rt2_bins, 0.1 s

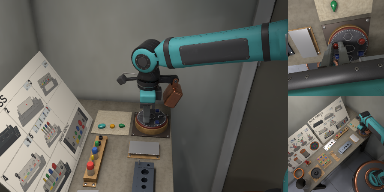R 552 -42 60, 0 0 -100, 34 -94 0, 14. Camera 331 665 619, 26 -80 -54, -94 -33 3

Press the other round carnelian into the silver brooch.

0 128 128 126 128 128 128 254
